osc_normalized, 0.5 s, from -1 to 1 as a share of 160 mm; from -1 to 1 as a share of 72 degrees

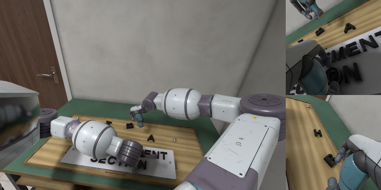R 719 -198 119, 0 0 -100, 83 56 0, 27, tips 24 25 133, 25 91 135, 9 54 93. L 494 -192 32, 0 -1 -100, -99 -11 0, 25, tips 24 -27 133, 25 -89 135, 9 -55 79. Base. Camera 28 -204 689, 89 -4 -46, -2 -100 5

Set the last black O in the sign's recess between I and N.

[0.000, 0.000, 0.000, 0.000, 0.000, 0.000, 0.54, 0.000, 0.000, 0.000, 0.000, 0.000, 0.000, 0.000, 0.000, 0.000, -0.005, -0.003, -0.020, 0.000, 0.000, 0.007, 0.84, 0.000, 0.000, 0.000, 0.000, 0.000, 0.000, 0.000, 0.000, 0.000, 0.000, 0.000, 0.000]
